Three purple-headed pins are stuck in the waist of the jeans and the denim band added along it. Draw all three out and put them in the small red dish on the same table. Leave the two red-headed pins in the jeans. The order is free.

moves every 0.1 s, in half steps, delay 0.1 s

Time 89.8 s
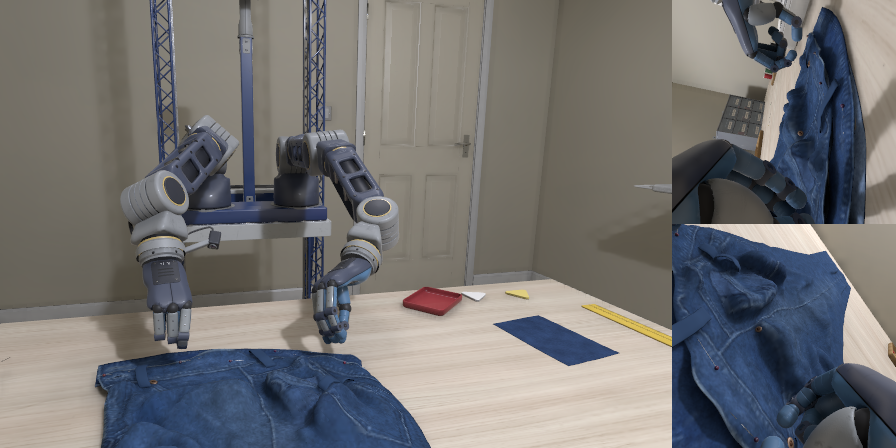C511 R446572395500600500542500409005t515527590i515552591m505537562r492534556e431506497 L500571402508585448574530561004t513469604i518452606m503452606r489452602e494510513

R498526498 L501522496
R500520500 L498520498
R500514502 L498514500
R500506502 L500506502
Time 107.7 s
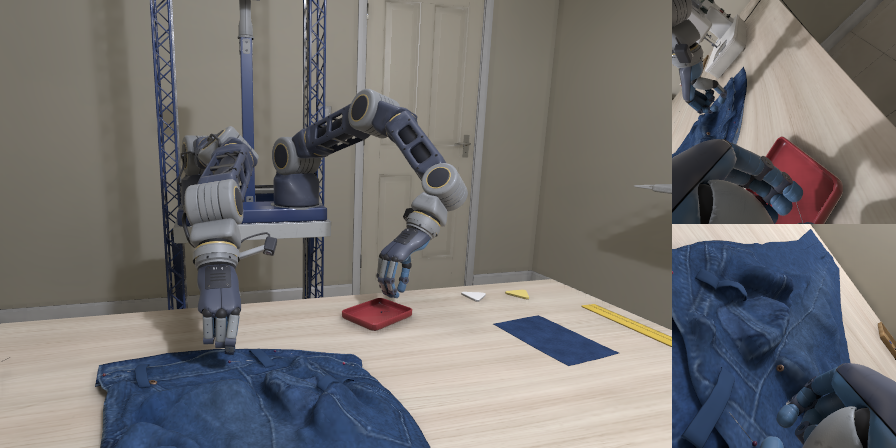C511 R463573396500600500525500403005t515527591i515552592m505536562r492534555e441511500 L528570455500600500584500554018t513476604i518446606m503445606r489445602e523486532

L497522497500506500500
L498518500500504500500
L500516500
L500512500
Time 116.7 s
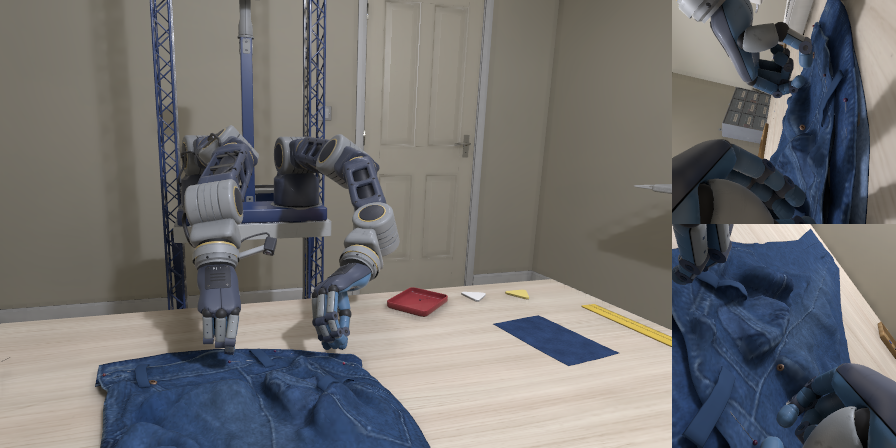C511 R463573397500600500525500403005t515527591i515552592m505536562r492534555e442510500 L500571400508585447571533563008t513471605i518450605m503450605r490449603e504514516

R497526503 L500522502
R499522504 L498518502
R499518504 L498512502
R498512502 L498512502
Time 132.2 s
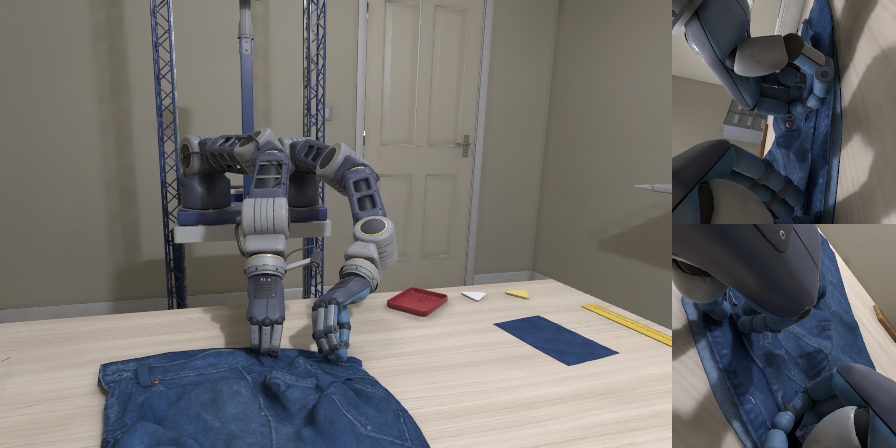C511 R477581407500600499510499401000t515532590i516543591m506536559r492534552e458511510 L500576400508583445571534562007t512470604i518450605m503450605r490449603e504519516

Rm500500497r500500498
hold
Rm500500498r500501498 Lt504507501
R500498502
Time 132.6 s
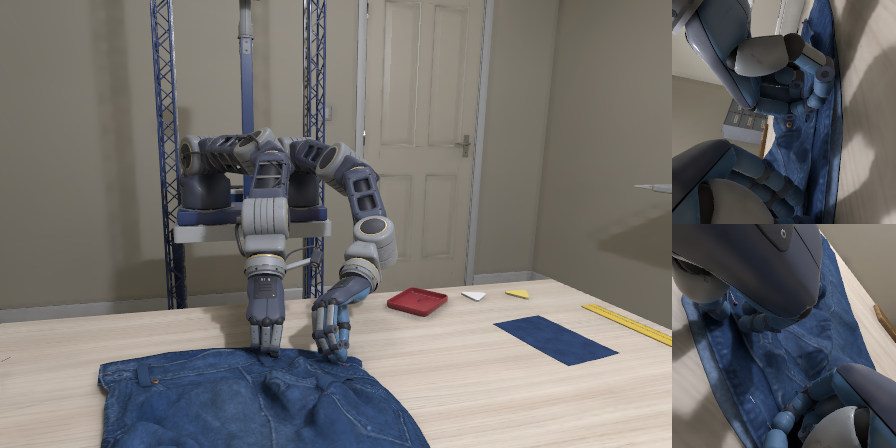C511 R477581407500600499510499401000t515532590i516543591m506537556r492534550e458511510 L500576400508583445571534562008t512471605i518450605m503450605r490449603e504519516

R498496502
R495496503 Lt504507501
R491494504
R487494505
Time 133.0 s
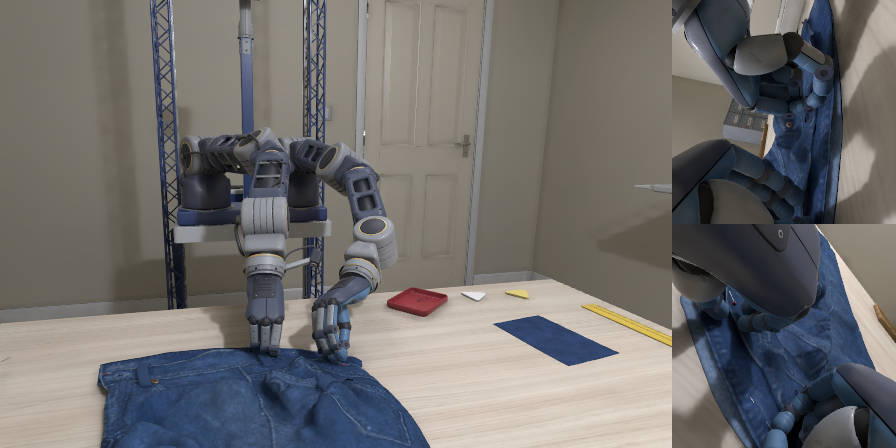C511 R477580407500600499510499401000t515532590i516543591m506536555r492535549e458511510 L500576400508583445571534562008t513471604i518450605m503450605r490449603e504519516

R483492504 Lt504507502
R479492504
R476494505
R476494507i501496498m500501499r500501499
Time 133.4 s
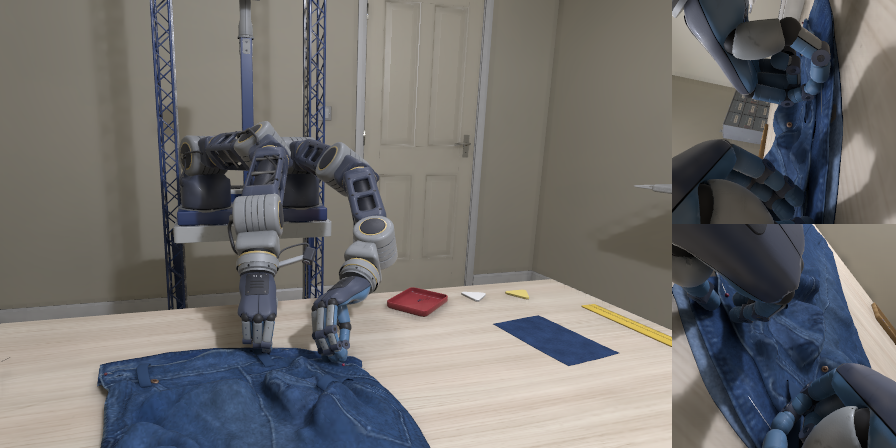C511 R473579407500600499510499401000t515532590i516543592m506536555r492535549e458507510 L500576400508583445571534562008t513471604i518450605m503450605r490449603e504519516

R478492507
R478488506
R481480504
R487474505
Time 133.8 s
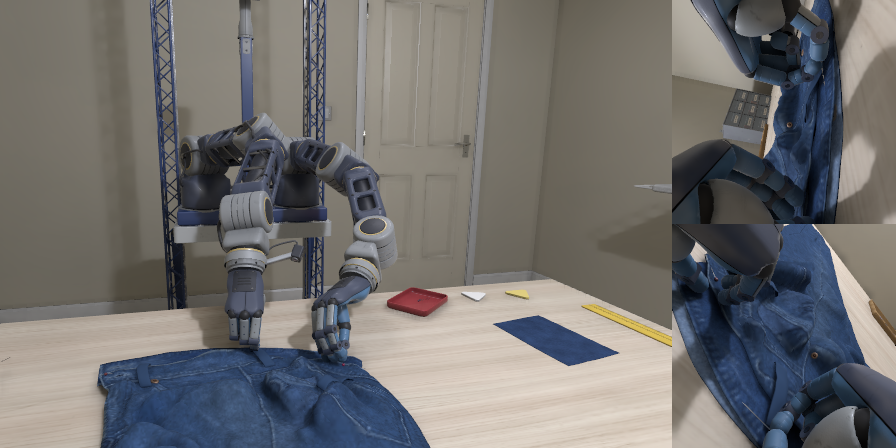C511 R469578408500600499510499401000t515532590i516543592m506537554r492536548e458502510 L500576400508583445571534562008t513471604i518450605m503450605r490449603e504519516

R493470505
R497480503
hold
hold
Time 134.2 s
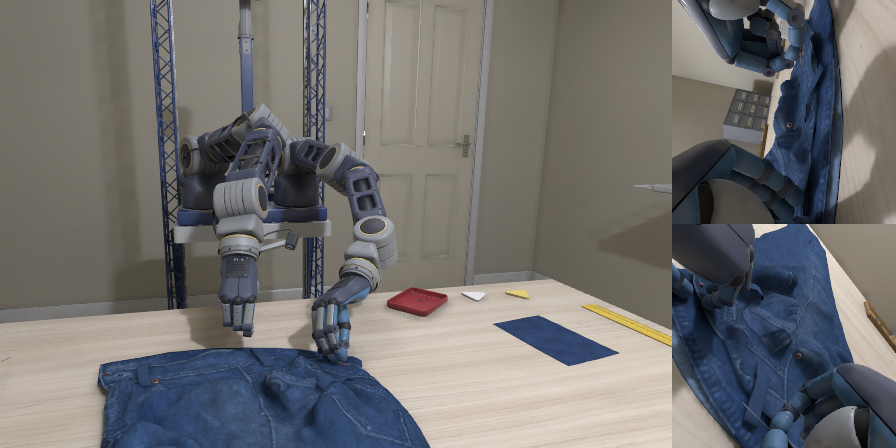C511 R467573409500600499510499401000t515532590i516543592m506537554r492536548e457498511 L500576400508583445571534562008t513471605i518450605m503450605r490449603e504519516

Lt503507501
R502496502 L499502504
R516488512t500504499 L504480509
R532480523t500503499i500497498m500500501r500499501 L513456517
R548474535e539488535 L539448539t501503501
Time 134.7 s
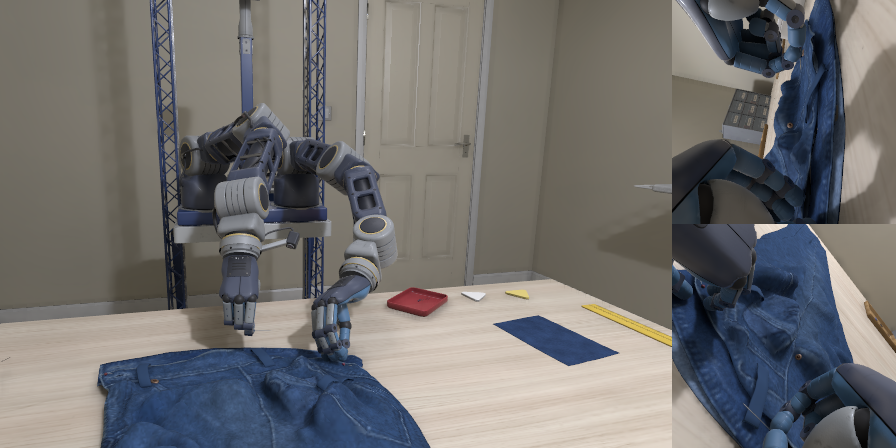C511 R468573410500600499510499401000t515532590i516543592m506537554r492536548e458497512 L500575401508583445571534562012t514475605i518450605m503450605r490449603e505517517

R556472543m500500502 L560462562502500500500t498496500
R566474547500498500500r500500501 L574476575510498502500t497494499e567434547
R567480547500496502500 L575484578516496503500e547438539
R569490550500492500500r500500501 L577486578518496504500
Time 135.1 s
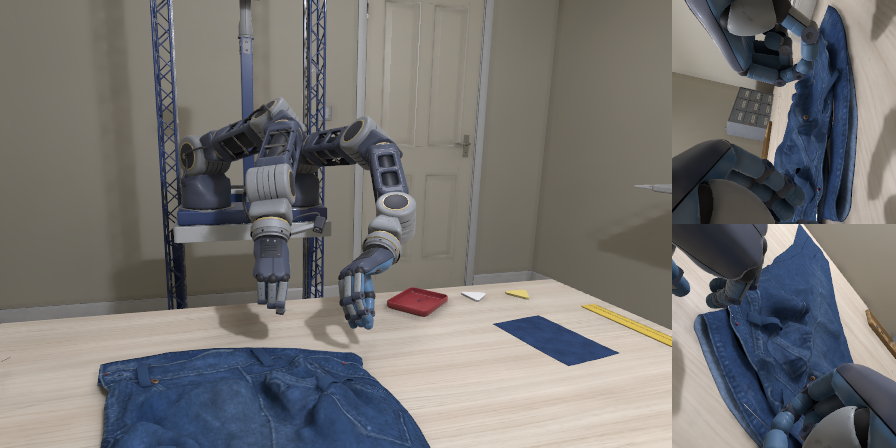C511 R480567418500600499511499401000t515532590i516543592m506537556r492535549e467493520 L512567412508585448570532563012t514475605i518450605m503450605r490449603e519502525

R571494552500490500500 L580488577518496504500
R569496552500488500500m500499501 L578488576518496504500
R571498552500488500500r500500501 L578488576520496504500
R571498550500488500500 L578488576520496504500
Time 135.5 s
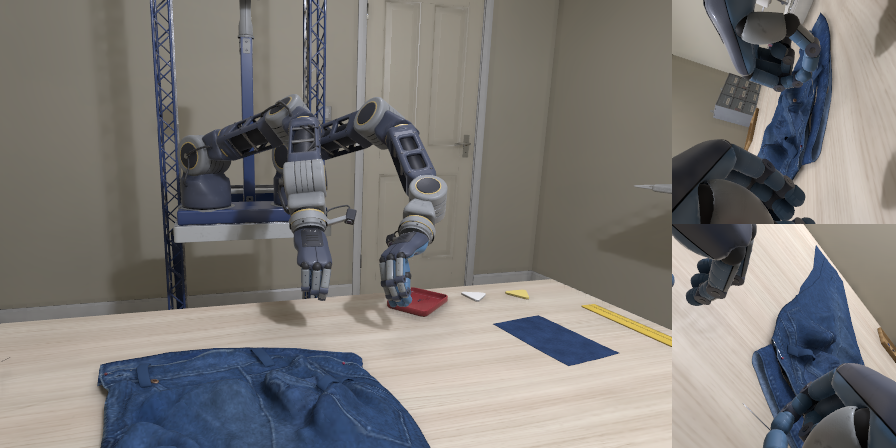C511 R495566429500600499518499402000t515532590i516543592m506537556r492535550e474491529 L529565429507591459567526569009t513472605i518450605m503450605r490449603e527490534

R573498551500488500500 L578486576518494504500
R571498550500490500500e527510537 L576488576518494504500
R569498552500490500500e528514539 L578488576518496504500
R569500552500488500500 L578488576518496504500
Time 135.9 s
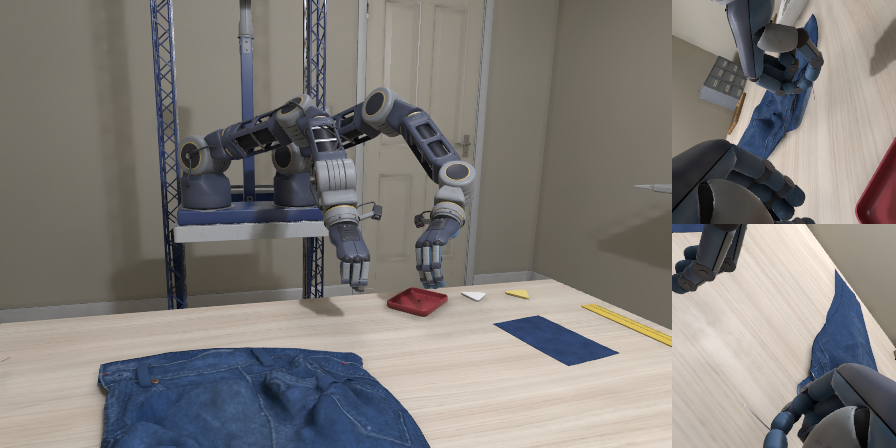C511 R511566439500600499526499403000t515532590i516543592m506536557r492535551e479491537 L546563446505596472564518575009t512472605i518450605m503450605r490449603e532484542

R569500550500488500500 L578486576520496504500
R571504550500488500500 L576488576520496504500
R569510550500490498500 L576488574518496504500
R562520546500490498500 L574488573518496504500
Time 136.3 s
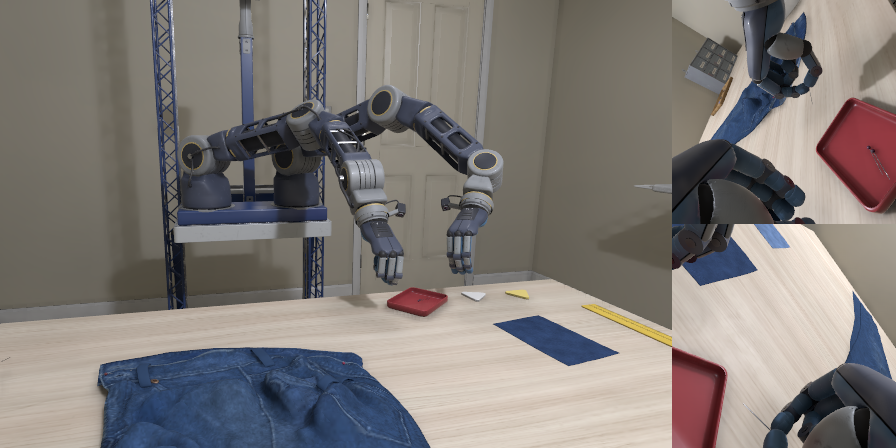C511 R526567450500600499534499406000t515532590i516543592m506536557r492535551e484493545 L563561463503599486561510579009t512472605i518450605m503450605r490449603e536482547

R551524538500490500500 L569490568516496503500
R541522529500492500500 L555492557514496503500
R528520520500494500500 L542492544510496500500
R515510514 L522494523506498499500
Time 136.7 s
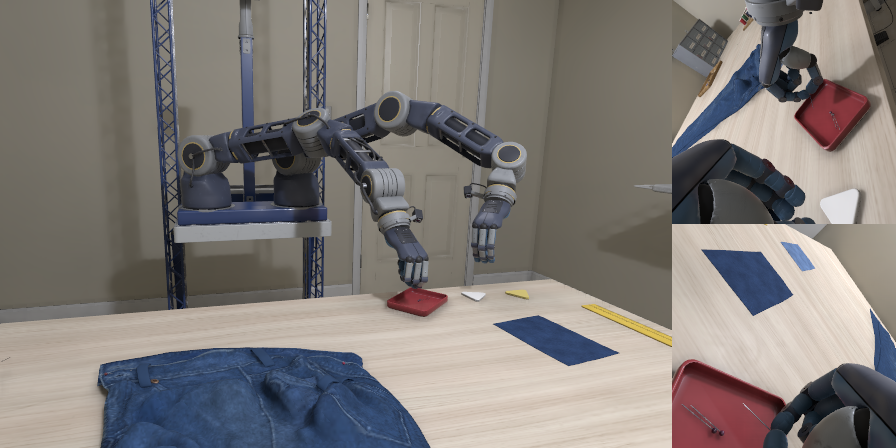C511 R538572458500600500541500409000t515532590i516543592m506536557r492535551e487498548 L577559477500600498558502581009t512472605i518450605m503450605r490449603e540485551

L507496508502500500500
hold
hold
hold
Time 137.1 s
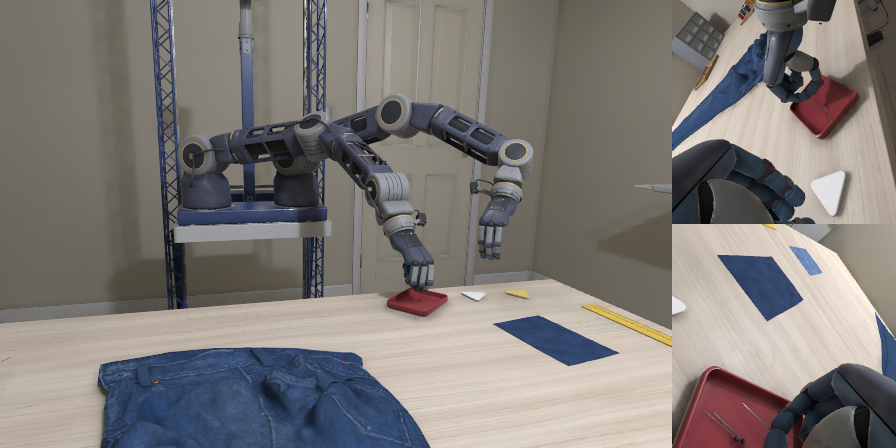C511 R540574460500600500542500409000t515532590i516543592m506536557r492535551e487500549 L581559480500600500558500582009t512472605i518450605m503450605r490449603e541487552

hold
L496498499
R496498499 L494498499
hold
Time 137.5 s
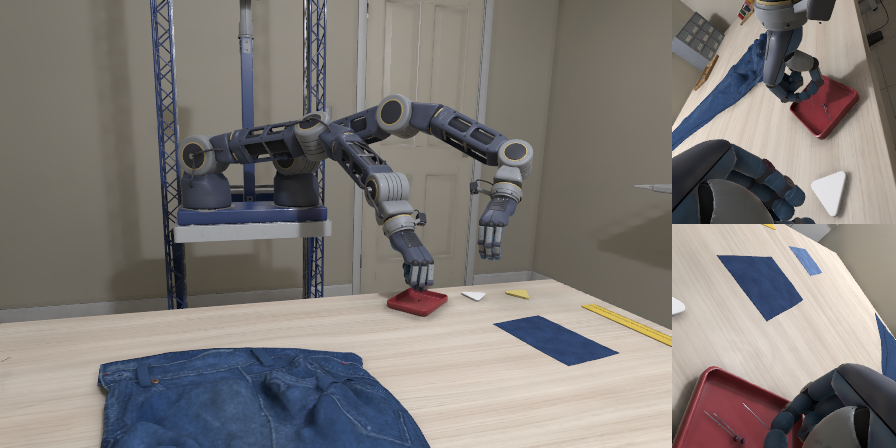C511 R540574460500600500542500409000t515532590i516543592m506536557r492535551e487500549 L580559480500600500558500582009t512472605i518450605m503450605r490449603e541487552

hold
hold
R500512502
R500524502
R500526502
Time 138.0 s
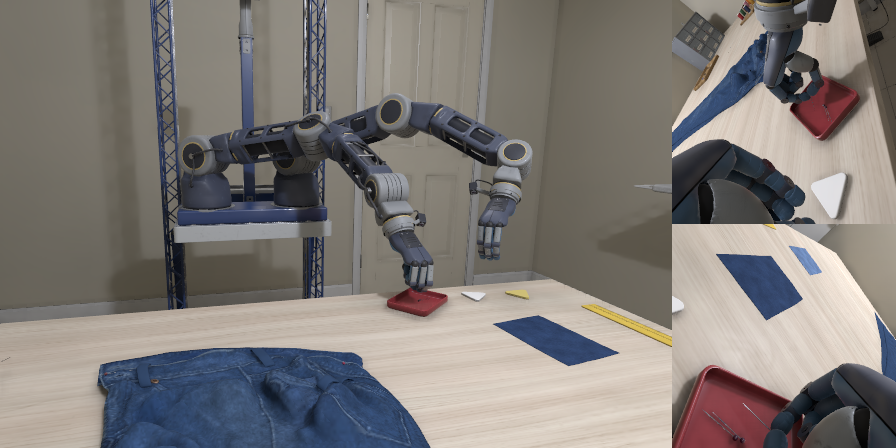C511 R540575460500600500542500409000t515532590i516543592m506536557r492535551e487500548 L580559480500600500558500582009t512472605i518450605m503450605r490449603e541486552

R500518502
R498510502
R498502502
hold
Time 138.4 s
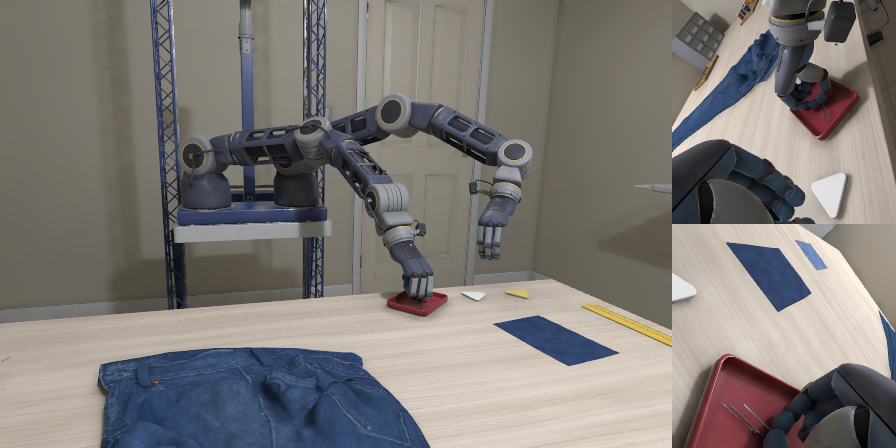C511 R540579460500600500542500409000t515532590i516543592m506536557r492535551e488503548 L580559480500600500558500582009t512472605i518450605m503450605r490449603e541486552

hold
hold
Rt501502500i501498499
Rt500501500i500499500
Rt500499500i500501500
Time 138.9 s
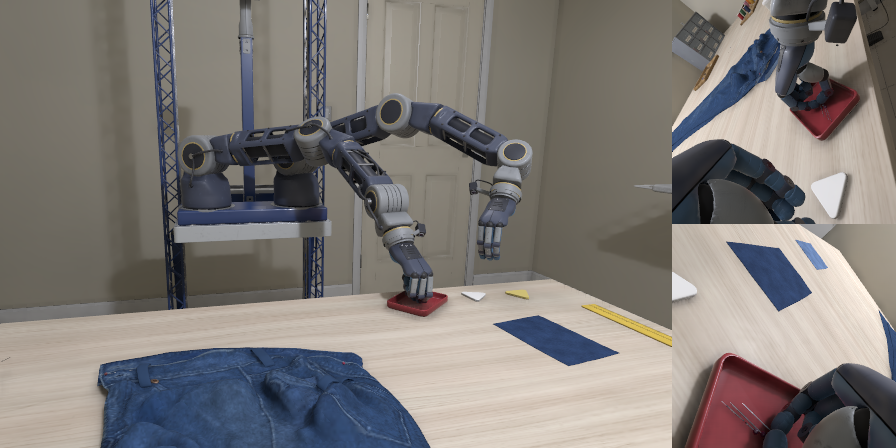C511 R540579460500600500542500409000t515532591i516543592m506536557r492535551e488503548 L580559480500600500558500582009t512472605i518450605m503450605r490449603e541486552

Rt500496500i500503500
Rt500494500i499505500
Rt500492500i499511500m500500503r500499502
Rt500495500m500500504r500499503
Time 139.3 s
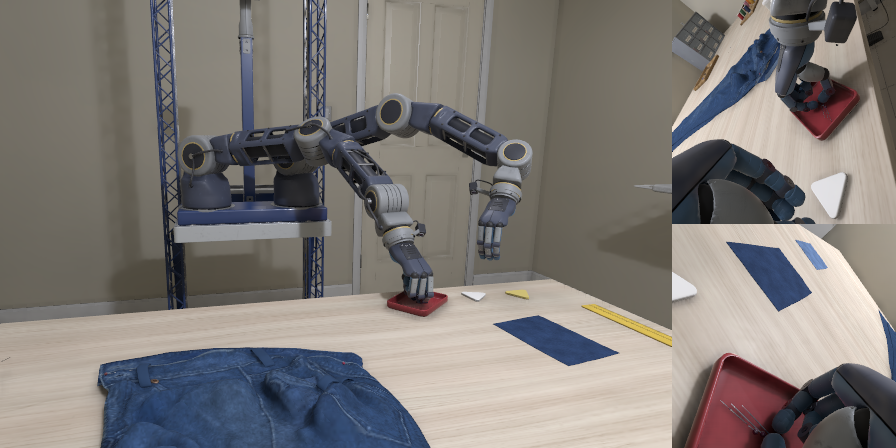C511 R540579460500600500542500409001t515528591i516547592m506536557r492535551e488503548 L580559480500600500558500582009t512472605i518450605m503450605r490449603e541486552

Rm499500504r500499504
hold
Rm500500502
Rm500500501r500500501
Ri500499500
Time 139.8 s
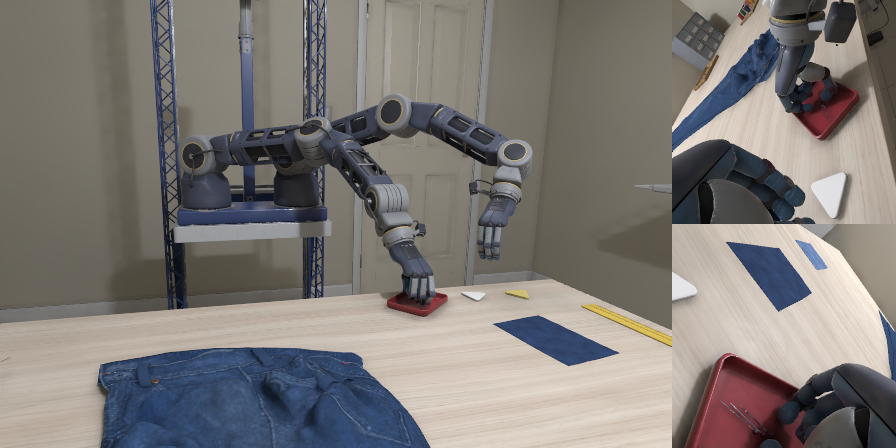C511 R540579460500600500542500409009t515524591i515555592m505536562r492534555e488503548 L580559480500600500558500582009t512472605i518450605m503450605r490449603e541486552

R498494502
R497474503e502490509
R495452505
R487432514
R477422520
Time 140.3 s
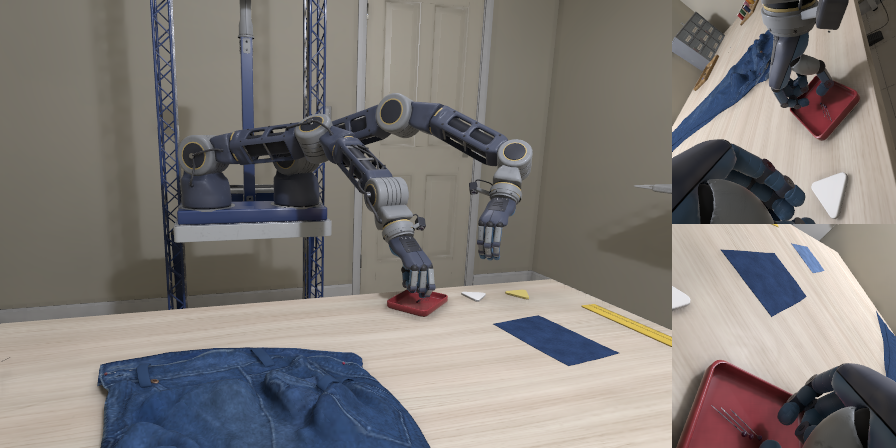C511 R540574460500600500542500409008t515524591i515554592m505536562r492534555e488500549 L580559480500600500558500582009t512472605i518450605m503450605r490449603e541486552

R469424528
R465434531
R469448528
R477462522
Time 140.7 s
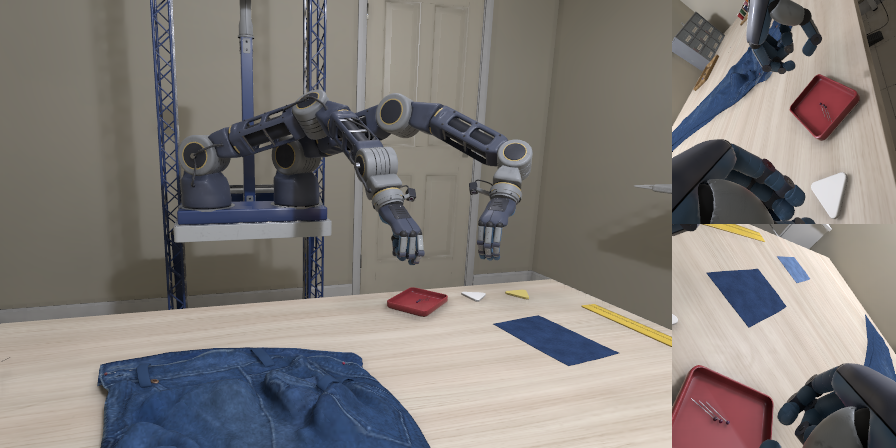C511 R534559466500600499542499409008t515524591i515554592m505536562r492534555e486484556 L580559480500600500558500582009t512472605i518450605m503450605r490449603e541486552

R485480513
R493492505
hold
hold
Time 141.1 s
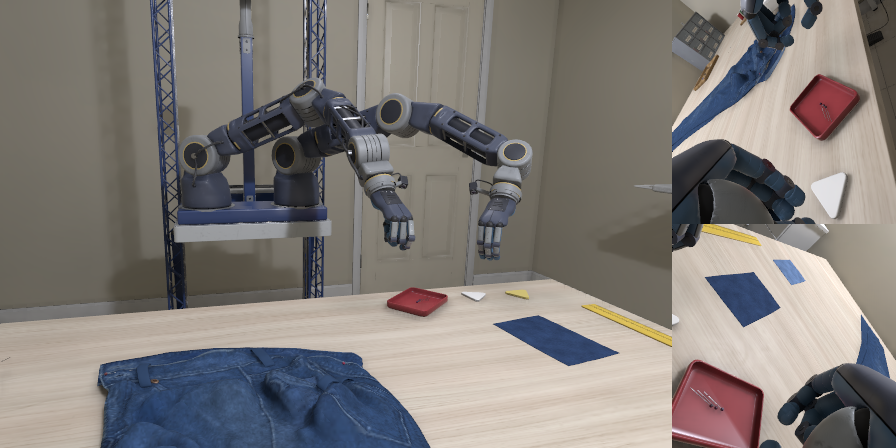C511 R531554468500600500542500409008t515524591i515554592m505536562r492534555e484478559 L580559480500600500558500582009t512472605i518450605m503450605r490449603e541486552

hold
hold
hold
hold
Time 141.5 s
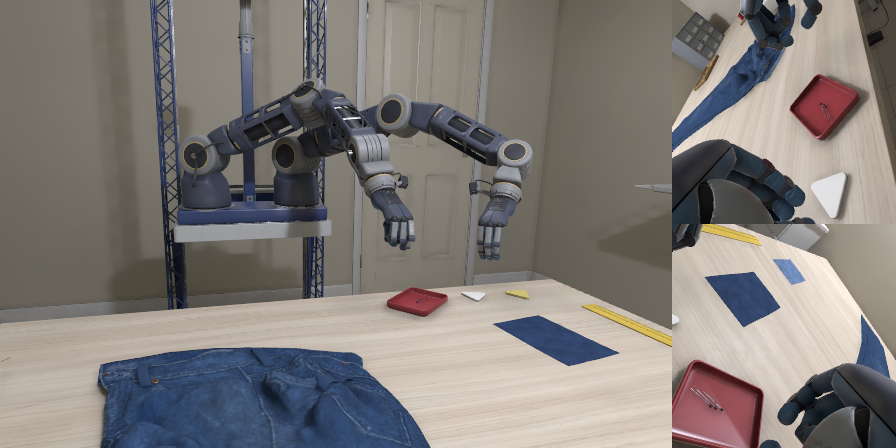C511 R531555468500600500542500409008t515524591i515554592m505536562r492534555e484478559 L580559480500600500558500582009t512472605i518450605m503450605r490449603e541486552

hold
hold
hold
hold
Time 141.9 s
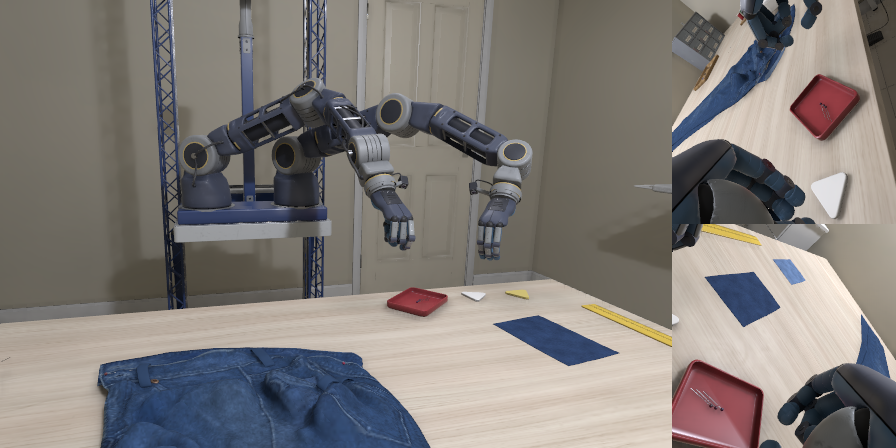C511 R531555468500600500542500409008t515524591i515554592m505536562r492534555e485478559 L580559480500600500558500582009t512472605i518450605m503450605r490449603e541486552

done
